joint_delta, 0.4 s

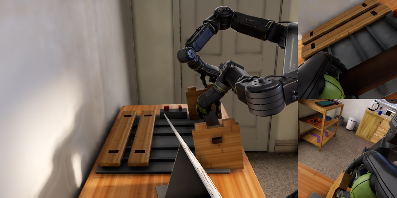R joints 112 32 -133 91 130 -104 -131, 371 -281 196, -12 -32 -94, -99 1 12, 22, tips 16 21 125, 17 71 126, 6 45 62, -10 43 56, -22 42 51. L joints 76 19 -89 111 -133 80 -84, 425 -52 135, -15 -22 -96, -99 5 14, 32, tips 14 -14 124, 14 -78 126, 6 -45 63, -10 -43 56, -22 -42 51. Torso joints 451. Base. Camera 625 1031 599, 4 -94 -33, -100 -2 -6

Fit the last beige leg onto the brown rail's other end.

R506506501503499492497514t499488500i498513500m500499505r500498504l501498503 L501499500501500501502485t503489499i501511498m500500501r500501500l500500500 B500500500
